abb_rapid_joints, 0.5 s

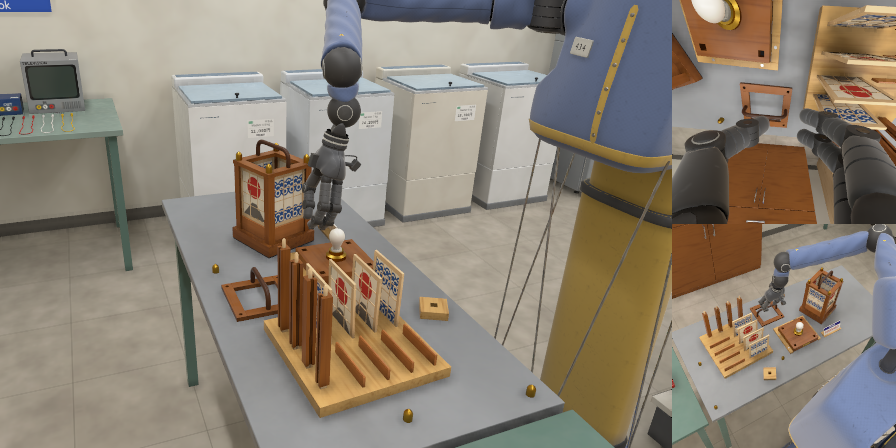R joints 90 40 -106 106 -69 -19 67, 793 -201 1041, 26 -1 -97, 4 100 0, 38, tips 0 -31 177, 15 30 178, -15 29 178. Torso joints 912. Base. Camera 1362 958 1620, -43 -80 -42, -89 46 4
MoveAbsJ [90.3,39.7,-106.3,106.1,-68.9,-18.6,66.9], vmax, fine, tool0;
g_MoveTo 37.7;
Set_thumb [0.0,-30.8,176.5];
Set_index [15.2,29.5,177.8];
Set_middle [-15.2,29.2,178.1];
Set_torso [912.1];
Set_base [0.0,0.0,0.0];

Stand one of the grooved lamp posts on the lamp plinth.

MoveAbsJ [91.5,40.5,-106.6,99.5,-51.8,-7.0,11.9], vmax, fine, tool0;
g_MoveTo 37.6;
Set_thumb [0.0,-30.3,176.9];
Set_index [15.2,29.6,177.9];
Set_middle [-15.2,28.4,178.1];
Set_torso [914.7];
